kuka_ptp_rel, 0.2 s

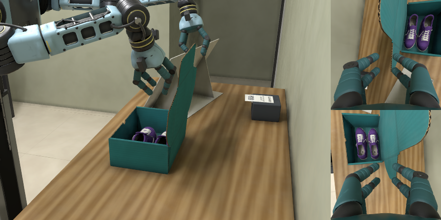R joints 76 52 -62 79 90 -83 36, 594 -265 302, 23 34 -91, 96 -23 16, 27, tips 19 -21 131, 19 22 131, -19 21 131, -19 -21 131. L joints 86 10 -64 36 82 -78 20, 688 71 310, 24 -39 -89, -96 1 -27, 27, tips 19 22 131, 19 -22 131, -19 -21 131, -19 22 131. Torso joints 762. Base. Camera 709 -1193 636, -9 91 -40, 99 11 1

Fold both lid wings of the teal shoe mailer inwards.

R: PTP_REL {A1 1.57, A2 -3.91, A3 -0.35, A4 -7.53, A5 -1.39, A6 0.26, A7 -3.22}
R: GRIP(27.8)
L: PTP_REL {A1 -0.11, A2 0.08, A3 -0.03, A4 0.23, A5 -0.04, A6 0.07, A7 0.11}
L: GRIP(28.5)
SET_torso({t1 0.9})
